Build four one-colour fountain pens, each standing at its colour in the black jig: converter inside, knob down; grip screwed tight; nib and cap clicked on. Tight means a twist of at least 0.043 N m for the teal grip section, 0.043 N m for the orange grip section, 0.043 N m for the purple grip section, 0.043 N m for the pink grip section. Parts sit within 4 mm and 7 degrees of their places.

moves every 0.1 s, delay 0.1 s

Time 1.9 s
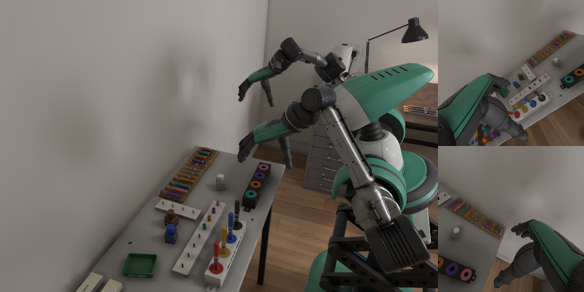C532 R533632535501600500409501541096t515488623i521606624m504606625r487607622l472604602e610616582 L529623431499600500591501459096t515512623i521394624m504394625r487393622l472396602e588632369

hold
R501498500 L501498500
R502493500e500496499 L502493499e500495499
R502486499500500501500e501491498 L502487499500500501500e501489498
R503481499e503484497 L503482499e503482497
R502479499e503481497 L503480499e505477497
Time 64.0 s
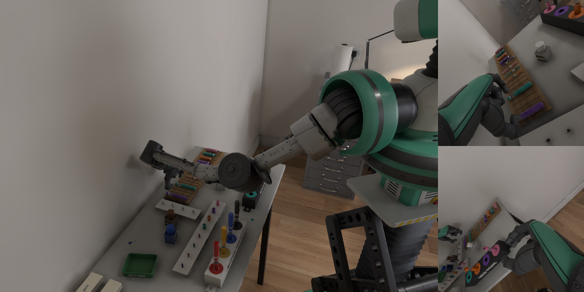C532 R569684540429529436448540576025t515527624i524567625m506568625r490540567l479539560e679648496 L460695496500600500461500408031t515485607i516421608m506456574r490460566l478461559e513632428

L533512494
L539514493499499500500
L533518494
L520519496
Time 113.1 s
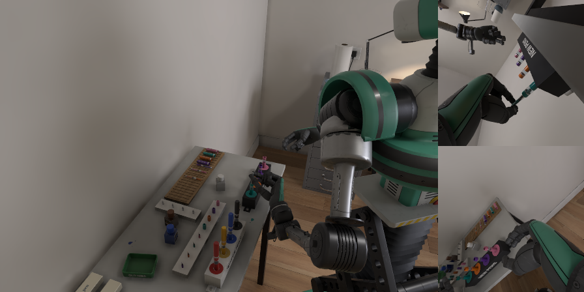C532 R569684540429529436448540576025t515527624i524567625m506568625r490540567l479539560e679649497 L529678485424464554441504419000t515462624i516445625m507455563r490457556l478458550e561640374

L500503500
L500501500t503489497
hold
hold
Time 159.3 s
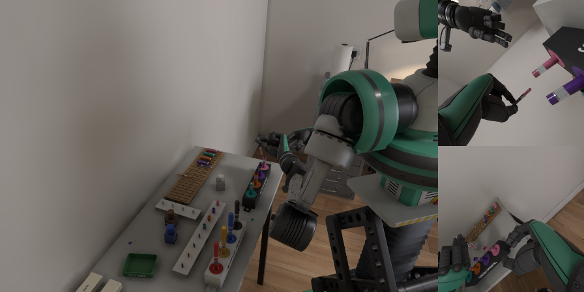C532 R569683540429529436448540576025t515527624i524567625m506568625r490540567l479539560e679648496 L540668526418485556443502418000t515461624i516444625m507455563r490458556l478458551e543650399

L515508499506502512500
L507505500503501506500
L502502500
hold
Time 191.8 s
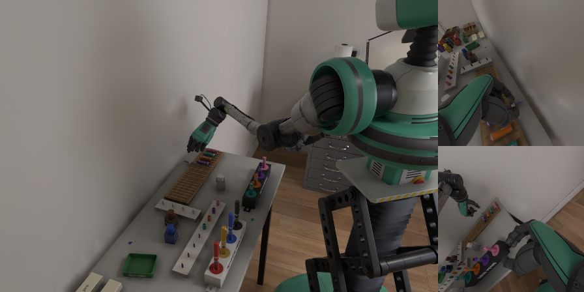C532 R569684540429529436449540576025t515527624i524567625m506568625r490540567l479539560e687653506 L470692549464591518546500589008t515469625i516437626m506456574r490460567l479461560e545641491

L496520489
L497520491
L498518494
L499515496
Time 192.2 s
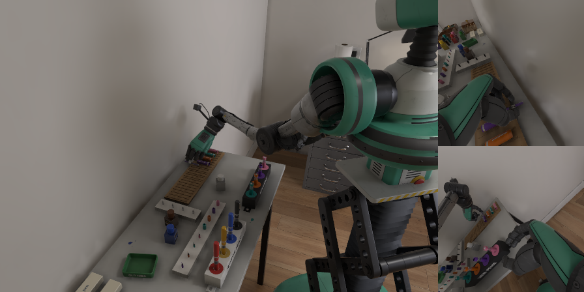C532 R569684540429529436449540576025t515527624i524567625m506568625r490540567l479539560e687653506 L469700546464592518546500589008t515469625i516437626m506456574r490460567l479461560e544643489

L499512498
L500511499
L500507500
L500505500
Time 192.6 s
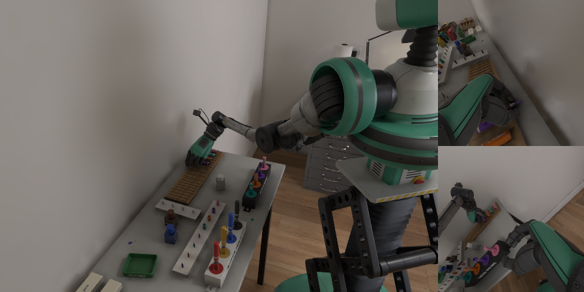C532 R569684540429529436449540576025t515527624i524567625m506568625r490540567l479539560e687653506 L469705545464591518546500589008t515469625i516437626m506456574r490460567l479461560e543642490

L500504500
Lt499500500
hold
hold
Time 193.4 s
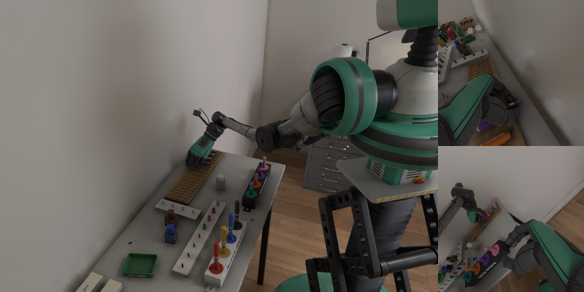C532 R569684540429529436449540576025t515527624i524567625m506568625r490540567l479539560e687653506 L469705545464591519546500589007t515469624i515438625m506456574r490460567l478461560e543642490

L500497499
hold
Li500499501
hold
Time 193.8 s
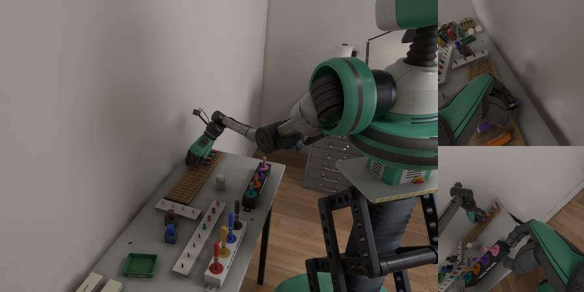C532 R569684540429529436449540576025t515527624i524567625m506568625r490540567l479539560e687653506 L468705545464591519546500589008t515469625i515438625m506456574r490460567l479461560e543642489

hold
hold
Lt500496500i500504500
Lt500494500i500507500
Li501507500
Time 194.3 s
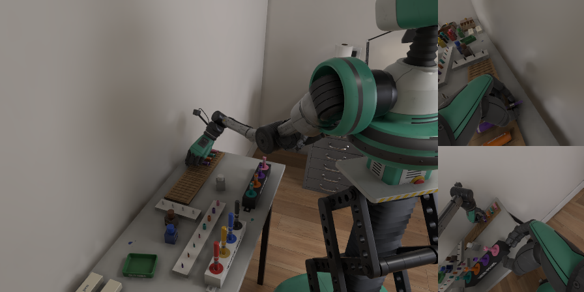C532 R569684540429529436449540576025t515527624i524567625m506568625r490540567l479539560e687653506 L469705545464591518546500589007t515469625i515438626m506456574r490460567l479461560e543642489

Lt500495500i501507500
Lt500495500i501507499
Lt501498499i501505498l500500499
Lt501493497i501508496m500501498r500500498l500500498
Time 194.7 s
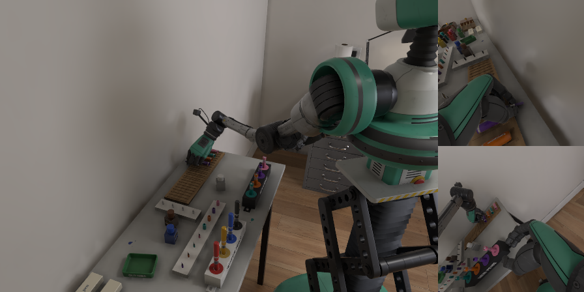C532 R569684540429529436449540576025t515527624i524567625m506568625r490540567l479539560e687653506 L469705545464591518546500589000t515464625i516444627m506456574r490460567l479461560e544642489

Lt502488495i502511495m500500497r500500497l501500497
Lt502486495i502511496m500500497r500500497
Lm500500497r500500497l501499497
Li502512496m500500497r500500497
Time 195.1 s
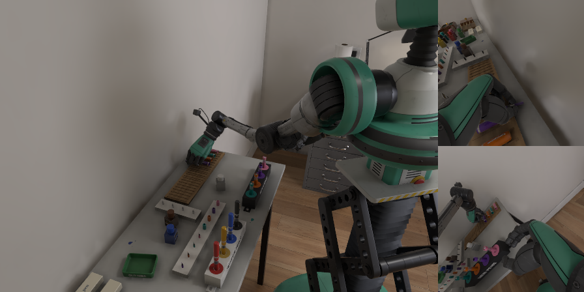C532 R569684540429529436449540576025t515527624i524567625m506568625r490540567l479539560e687653506 L469705545464591518546500589000t515463624i517446625m506456572r490460564l479461557e544642489

Lm500500497r500500497l500500498
Lt502489496m500500497r500500497l500500498
hold
Lm500500497r500499497l500499498
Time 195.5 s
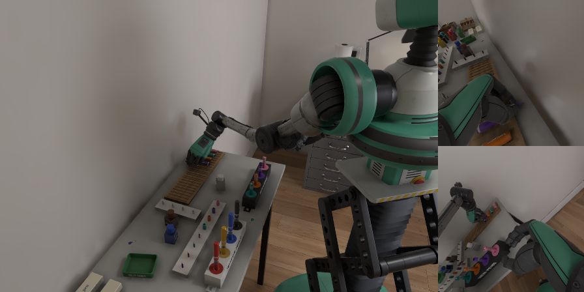C532 R569684540429529436449540576025t515527624i524567625m506568625r490540567l479539560e687653506 L469705545464591518546500589000t515463624i517446626m506456568r490460560l479460554e543642489

L500498500
L500495500t502488496m500500497r500499498l500499498
L501488500
L501482500m500499498r500499499
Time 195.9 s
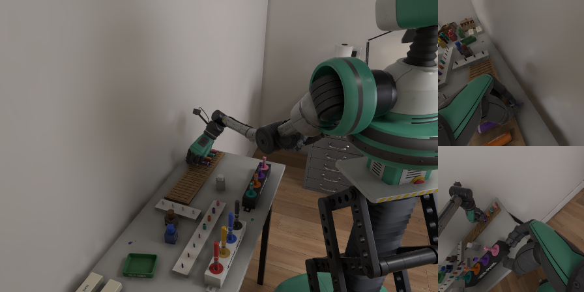C532 R569684540429529436449540576025t515527624i524567625m506568625r490540567l479539560e687653506 L469703545464591518546500589000t515463624i517446626m506456565r490459557l478459552e544642489

L503478499498502502500
L507477497495505503500
L515481493491511505500r499499499l500499499
L522485490487515507500
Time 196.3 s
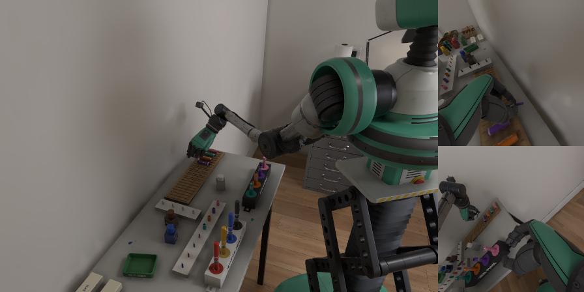C532 R569684540429529436449540576025t515527624i524567625m506568625r490540567l479539560e687653506 L470694544462591516550505586000t515463624i517446626m506455563r490458557l478459552e546645486

L527489488484518509500
L528490489483520510500
L529492489483520510500
L529492489482520510500
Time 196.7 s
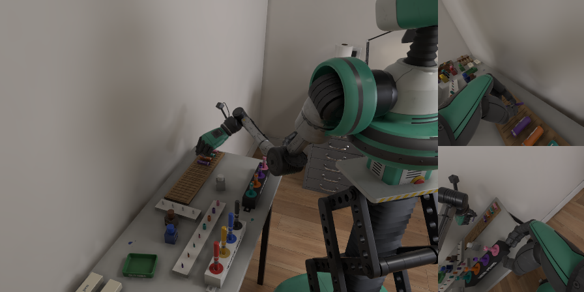C532 R569684540429529436449540576025t515527624i524567625m506568625r490540567l479539560e687653506 L481689539453588508568530567000t515463624i517446626m506455563r490458556l478458551e551654474

L530492489482520510500e502510461
L530492488482521510500
L530493488482521510500
L529493489483520510500
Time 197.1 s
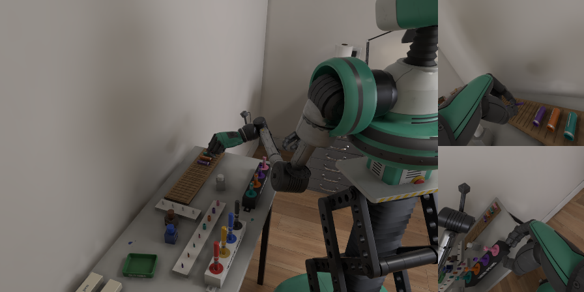C532 R569684540429529436449540576025t515527624i524567625m506568625r490540567l479539560e687653506 L492686533442581502577554535000t515463624i517446626m506455563r490458556l478458551e553658458

L529493489483520510500
L528493489483520510500
L528494489482520510500
L527494489482520510500
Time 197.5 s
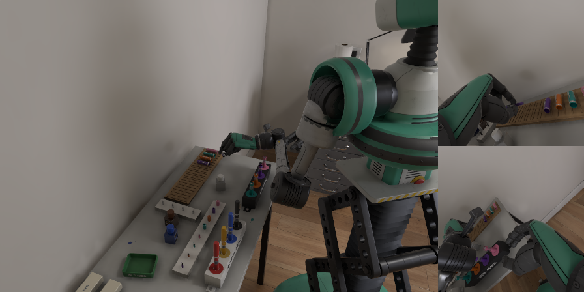C532 R569684540429529436449540576025t515527624i524567625m506568625r490540567l479539560e687653506 L504682528430572502572570498000t515463624i517446626m506455563r490458556l478458551e550658443

L526494489483520510500
L525494489483520510500e480486471
L525495489483520510500
L524495490482521510500
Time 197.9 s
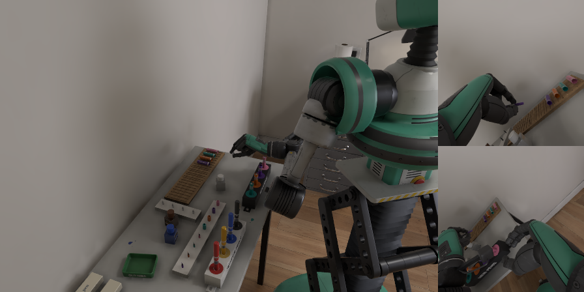C532 R569684540429529436449540576025t515527624i524567625m506568625r490540567l479539560e687653506 L514679523421561507555574461000t515463624i517446626m506455563r490458556l478458551e544654430

L523496490482520510500
L522496490483520510500
L521497491483520510500t503488496
L520497491483520510500
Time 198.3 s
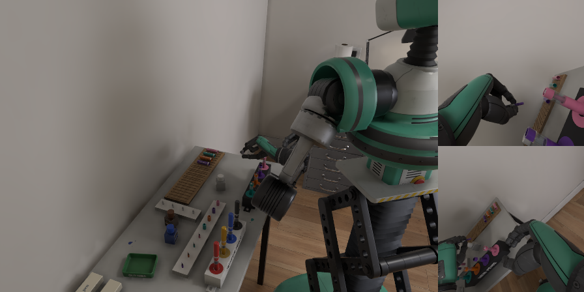C532 R569684540429529436449540576025t515527624i524567625m506568625r490540567l479539560e687653506 L524677519416551516528567431000t515463624i517446626m506455563r490458556l478458551e535647421

L518497491483520510500
L517497491483520509500
L516498492482520509500
L515499493482520510500
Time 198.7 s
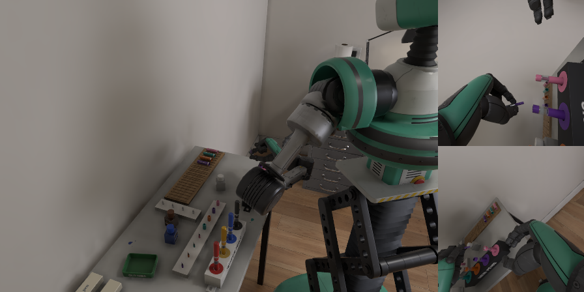C532 R569684540429529436449540576025t515527624i524567625m506568625r490540567l479539560e687653506 L531676516415544529496550413000t516463624i517446626m506455563r490458556l478458551e525637416

L513500493483520510500
L512500493483520509500
L511500494483520509500
L510500494483520509500
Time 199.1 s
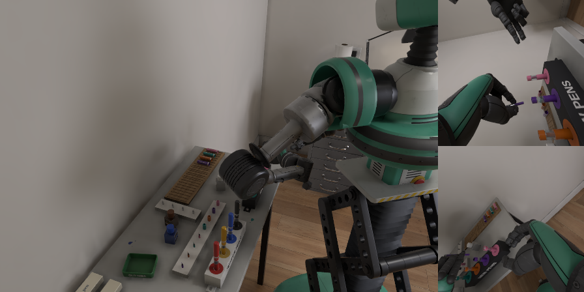C532 R569684540429529436449540576025t515527624i524567625m506568625r490540567l479539560e687653506 L537676513419541543465524410000t516463624i517446626m506455563r490458556l478458551e514624416

L508502495485517508500
L506503496488514507500
L504503498493509504500
L502502499496504502500
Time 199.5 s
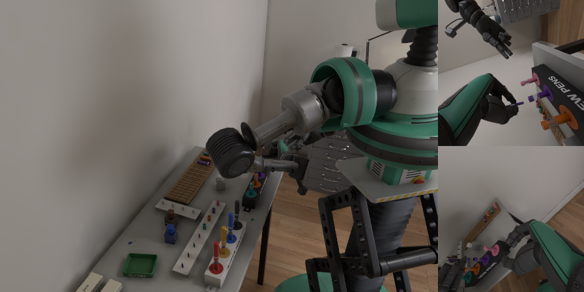C532 R569684540429529436449540576025t515527624i524567625m506568625r490540567l479539560e687653506 L540677512425540553443502418000t516463624i517446626m506455563r490458556l478458551e506612421

hold
L500500500
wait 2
L500500501501500499500
L499500502502500497500
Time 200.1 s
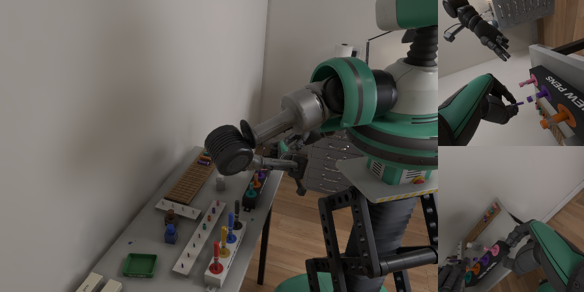C532 R569684540429529436449540576025t515527624i524567625m506568625r490540567l479539560e687653506 L540677512426541553442500419000t516463624i517446626m506455563r490458556l478458551e505611422

L498499503502500497500
L498499502502500497500
L498499502502500498500
hold
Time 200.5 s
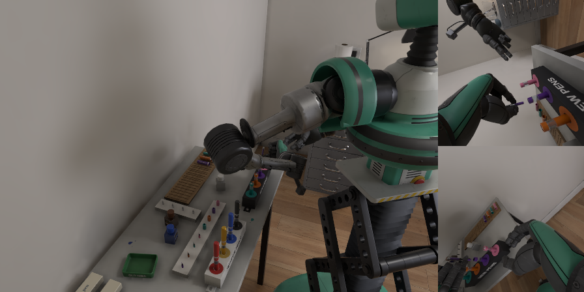C532 R569684540429529436449540576025t515527624i524567625m506568625r490540567l479539560e687653506 L540677513427542554442504419000t516463624i517446626m506455563r490458556l478458551e504610423

hold
hold
L500500499501500499500
L500501499502500498500
L499502500502500497500
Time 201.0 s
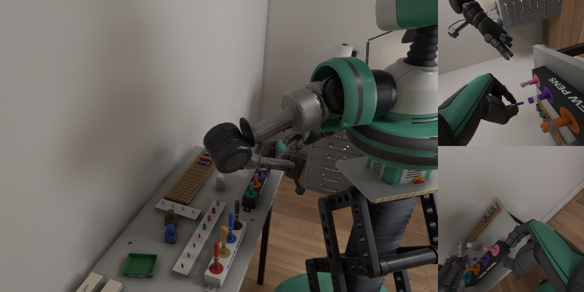C532 R569684540429529436449540576025t515527624i524567625m506568625r490540567l479539560e687653506 L539677513428542555442507419000t516463624i517446626m506455563r490458556l478458551e504609423

L499503500503500496500
L499504499
L500506499502500498500
L500506500
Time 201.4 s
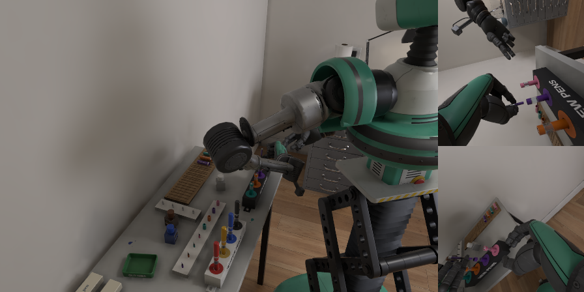C532 R569684540429529436449540576025t515527624i524567625m506568625r490540567l479539560e687653506 L539679513430544557442511419000t516463624i517446626m506455563r490458556l478458551e504609422

L500505500
L499504500
hold
hold
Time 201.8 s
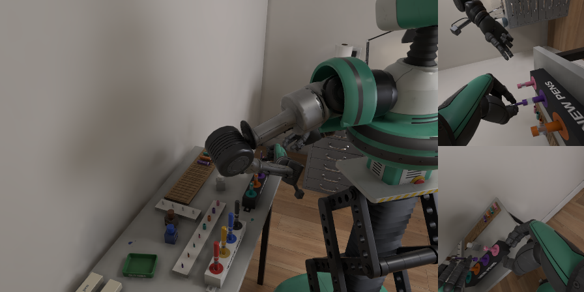C532 R569684540429529436449540576025t515527624i524567625m506568625r490540567l479539560e687653506 L539681513430544557442513419000t516463624i517446626m506455563r490458556l478458551e505611421

hold
L500502500
L500505500500500499500
L500506500
L500506500501500499500
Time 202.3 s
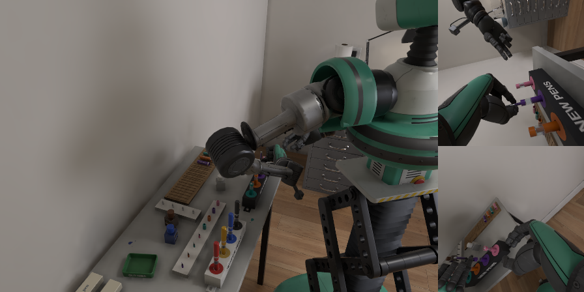C532 R569684540429529436449540576025t515527624i524567625m506568625r490540567l479539560e687653506 L539682513431544557442513419000t516463624i517446626m506455563r490458556l478458551e506612421

hold
hold
hold
hold
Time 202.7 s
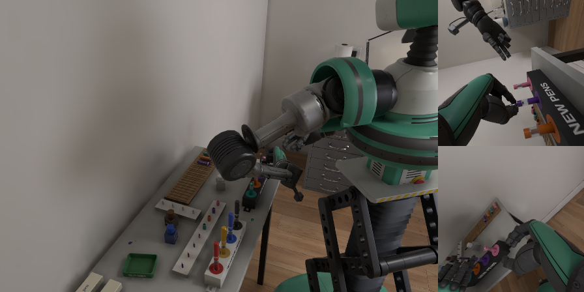C532 R569684540429529436449540576025t515527624i524567625m506568625r490540567l479539560e687653506 L539684513431544557442514420000t516463624i517446626m506455563r490458556l478458551e506613420

Lt501494499i500506498
Lt501500500i500501500
Lt500501500i500499500
Lt500501500i500498500
Lt500502500i500498500
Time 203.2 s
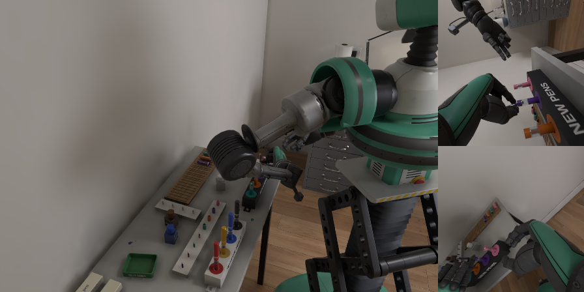C532 R569684540429529436449540576025t515527624i524567625m506568625r490540567l479539560e687653506 L539684513431544557442514420000t516465624i516445626m506455563r490458556l478458551e506613420

Lt500502500i500497500
hold
Li500497500m500502503r500500503l501502502
Lt500499500i499498500m500501503r500501504l500501502
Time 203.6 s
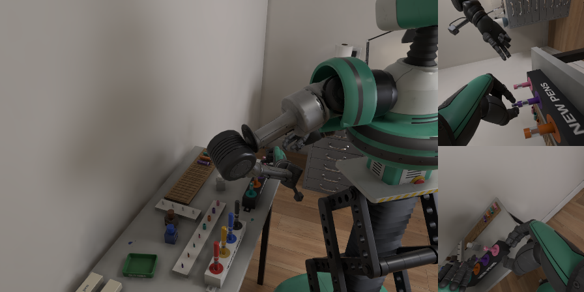C532 R569684540429529436449540576025t515527624i524567625m506568625r490540567l479539560e687653506 L539684513431544557442514420003t516467624i517442626m506455563r490458556l478458551e506613420

Lt500499500m500501508r501503504l500501504
Lr500501505l500501503
Ll501502504
Lm500500502r500500504l501502503
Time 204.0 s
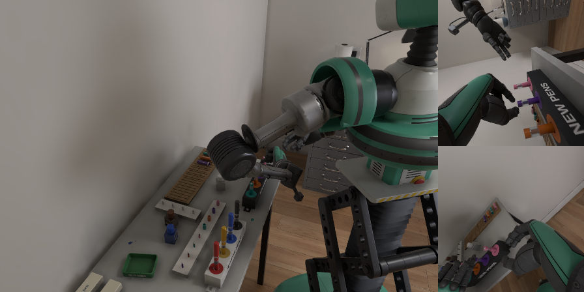C532 R569684540429529436449540576025t515527624i524567625m506568625r490540567l479539560e687653506 L539684513431544557442514420003t516466624i516440626m506457570r490460561l478459555e506613420

Lt500501500m500500502r500500502l501501504
Lm500500502r500500502l500500502
Lm500500502
Lr500500501l500500501
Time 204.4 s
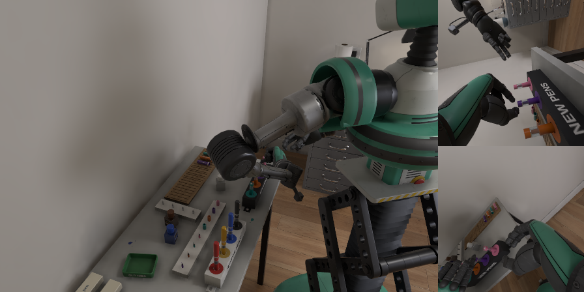C532 R569684540429529436449540576025t515527624i524567625m506568625r490540567l479539560e687653506 L539684513431544557442514420004t516467624i516440626m506457573r490459565l479461559e506613420

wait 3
Lt499504500i499496499
hold
Lt500503500
Lt500501500
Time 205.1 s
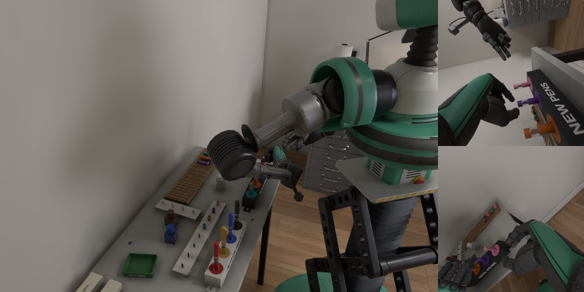C532 R569684540429529436449540576025t515527624i524567625m506568625r490540567l479539560e687653506 L539684513431544557442514420008t515470624i515438625m506457574r490459566l478461560e506613420

hold
hold
L500498500
L500496500
L500491500
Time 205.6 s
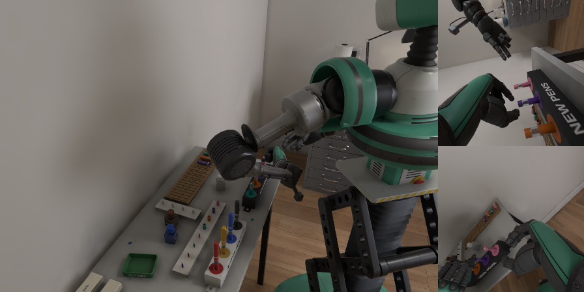C532 R569684540429529436449540576025t515527624i524567625m506568625r490540567l479539560e687653506 L539683513431544557442514420009t515471624i515437625m506457574r490459566l478461560e506613420

L500483500
L500480500
L500483500
L500490500
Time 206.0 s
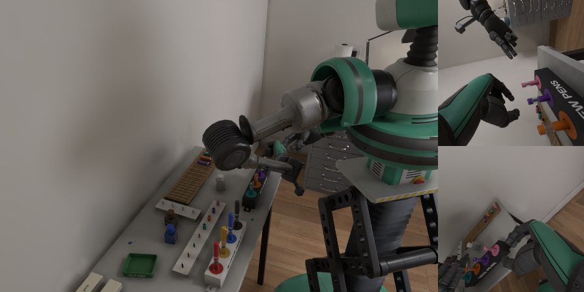C532 R569684540429529436449540576025t515527624i524567625m506568625r490540567l479539560e687653506 L539677513431544557442514420009t515471624i515437625m506457574r490459566l478461560e503608423

hold
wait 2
Lt500501500i500497501
Lt500510502i500487503m499499512
Lt500524502i503473502m499491531
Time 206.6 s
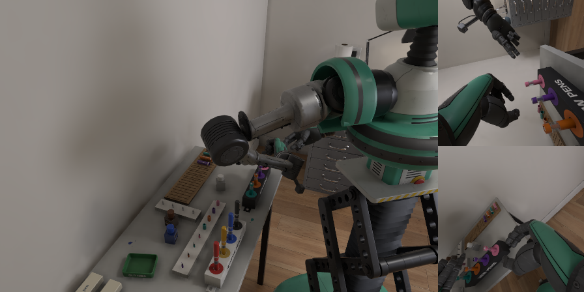C532 R569684540429529436449540576025t515527624i524567625m506568625r490540567l479539560e687653506 L539675513431544557442514420010t515471624i515436625m506457574r490459566l478461560e502606424

Lt500535500i506469500m498462547
Lt500532497i506472497m500441537
Li504483496m501454518
Li503492498m502470502
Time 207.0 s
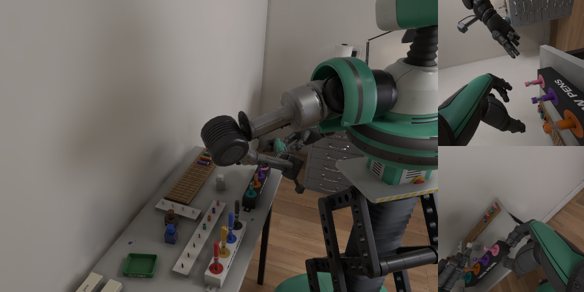C532 R569684540429529436449540576025t515527624i524567625m506568625r490540567l479539560e687653506 L539675513431544557442514420076t515504625i520402627m505423623r490459566l478461560e502606424

hold
hold
Li501500500
hold
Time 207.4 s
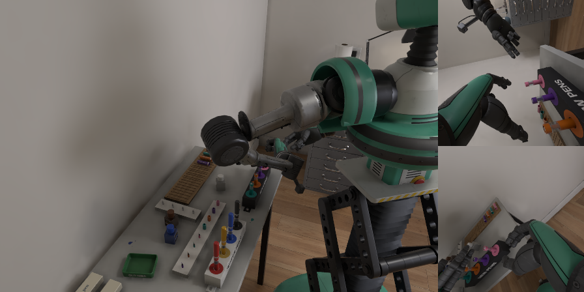C532 R569684540429529436449540576025t515527624i524567625m506568625r490540567l479539560e687653506 L539675513431544557442514420096t515512623i524394624m507394625r490459566l478461560e502606424

R500500501 L500499501
R501500502 L501499502 B498501500
R502499504 L502499504 B497502500
R502499505 L502500505 B495503500
R502499506 L502500506 B494504500
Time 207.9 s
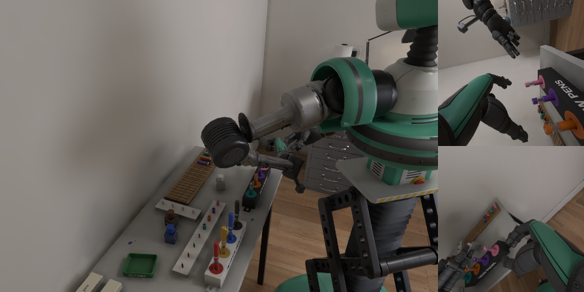C532 R569683540429529436449540576025t515527624i524567625m506568625r490540567l479539560e687653505 L539675513431544557442514420096t515512623i524394624m507394625r490459566l478461560e502607423

R503500508 L503500508 B493506500
R504500510 L504499509 B492506501
R504500512 L504499511 B490507501
R505500512 L504500513 B489507500
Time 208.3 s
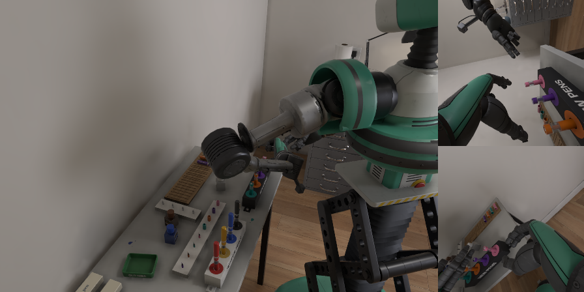C532 R569684540429529436449540576025t515527624i524567625m506568625r490540567l479539560e686652503 L539675513431544557443514419096t515512623i524394624m507394625r490459566l478461560e503611419

R506499512 L506500513e504514502 B488508500
R506499514 L506499514e505515503 B488509500
R506500516 L506500515e507516502 B487509501
R506500516 L505500516500501500500e508517501 B487510501
